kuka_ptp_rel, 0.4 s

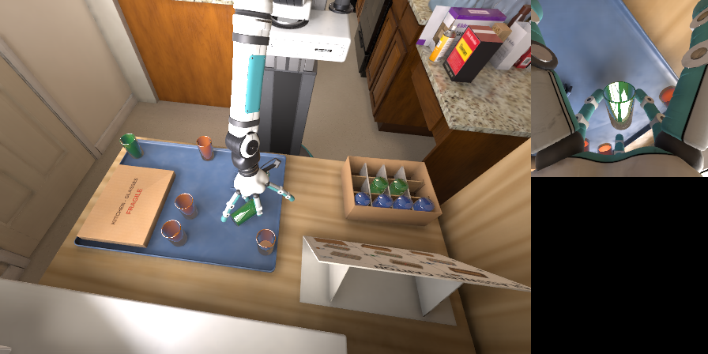R joints 7 56 100 32 19 -26, 616 -24 843, 16 15 -97, 97 -20 13, 158, tips 0 -118 127, 111 -36 129, 20 28 154, -69 95 129, -34 -10 153. Torso joints 806. Base. Camera 986 47 1552, -56 -6 -83, -14 99 2

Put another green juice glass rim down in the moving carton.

SET_middle({middle_x 1.7, middle_y 2.7, middle_z -1.0})
SET_little({little_x -3.4, little_y -0.7, little_z -1.2})
